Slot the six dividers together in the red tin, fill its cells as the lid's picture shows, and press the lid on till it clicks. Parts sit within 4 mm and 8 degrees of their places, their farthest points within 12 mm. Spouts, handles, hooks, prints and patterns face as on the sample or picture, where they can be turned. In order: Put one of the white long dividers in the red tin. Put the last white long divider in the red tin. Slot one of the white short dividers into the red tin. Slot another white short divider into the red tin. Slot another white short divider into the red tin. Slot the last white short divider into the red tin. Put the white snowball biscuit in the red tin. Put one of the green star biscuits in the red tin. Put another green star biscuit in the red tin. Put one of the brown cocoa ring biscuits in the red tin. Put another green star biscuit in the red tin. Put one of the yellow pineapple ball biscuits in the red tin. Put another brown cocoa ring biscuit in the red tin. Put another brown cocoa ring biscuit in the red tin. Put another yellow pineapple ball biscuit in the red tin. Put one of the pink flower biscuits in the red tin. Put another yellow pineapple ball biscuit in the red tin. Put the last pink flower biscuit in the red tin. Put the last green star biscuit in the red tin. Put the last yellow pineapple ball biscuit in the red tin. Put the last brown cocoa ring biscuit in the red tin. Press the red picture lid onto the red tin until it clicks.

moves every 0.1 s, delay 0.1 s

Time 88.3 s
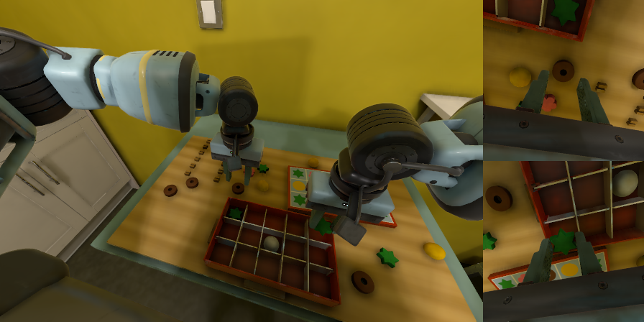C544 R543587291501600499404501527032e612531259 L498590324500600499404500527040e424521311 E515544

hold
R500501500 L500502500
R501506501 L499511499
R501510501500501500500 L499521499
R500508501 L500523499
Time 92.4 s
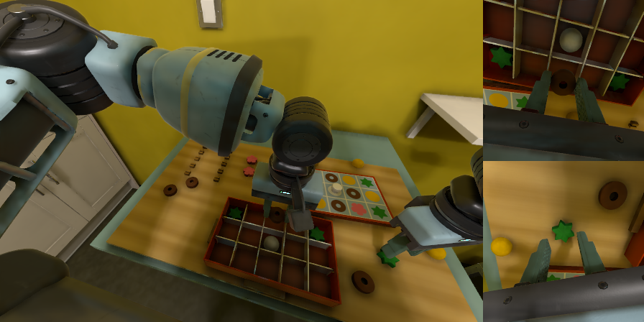C544 R576591279500600500400500492037e634537228 L520588297500600500404500527033e446516309 E515544

R500516501500500500500 L499506500
R500509500
L500501500
hold
R500499500500500500497 L500500501500500500506
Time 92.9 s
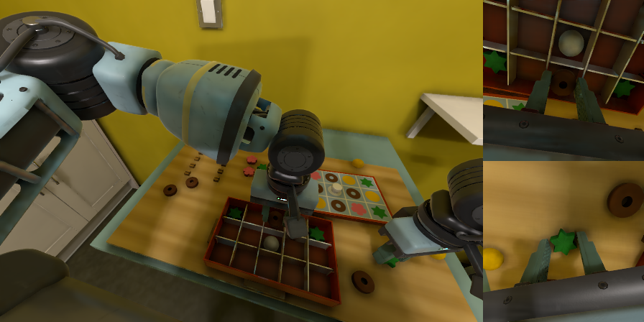C544 R576599279500600499400500491037e634540229 L520592297501600499404501527033e445518310 E515544

R500500500500500500496
R500500500
R500500500500500500497
hold
hold
R500498500 L500499500
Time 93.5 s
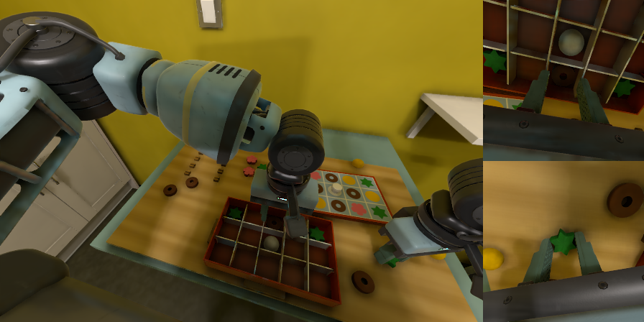C544 R576599279500600499400500491031e634540229 L520592297501600499404501527039e445518310 E515544

R500490500 L500494501
R498481500500500500496 L500489504
R490473497500502500509 L498489513
R480470494500505500500e494483511 L496491522e494498500
R467479490500509500500e489483520 L496495529e494498500
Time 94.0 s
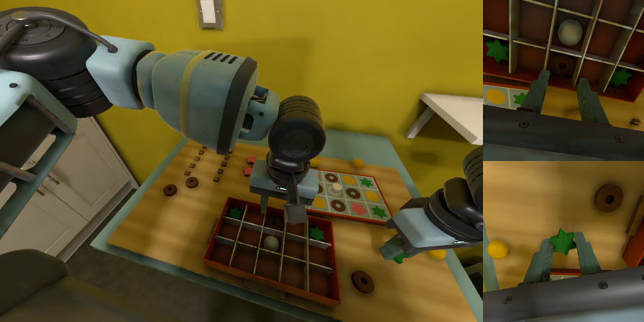C544 R575591279500600499400500493031e633537230 L519588300501600500404501528039e444517310 E515544

R457492487499511500500e484488529 L496498531e493504502
R452498486499512500509e479491534 L495500532e495507503
R452500487500513501500e476492535 L495501532e497505502
R453501487500512501500e474491534 L496501530
R457501487500511501500 L497503527
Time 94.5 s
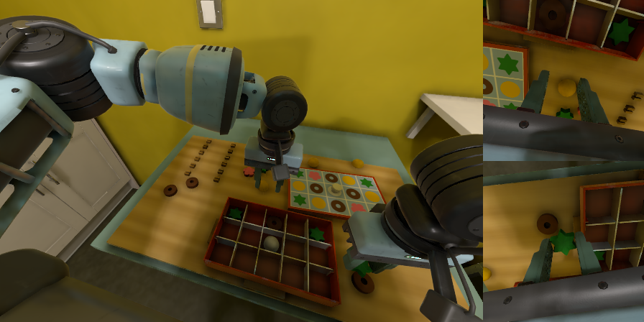C544 R549586272500600499401501516032e624530245 L517588318500600499404501527039e441518311 E515544

R466503490500509500509 L497506521
R477504493500506500500 L498506513
R489504496500503501500 L499504506
L500501502
R500500500
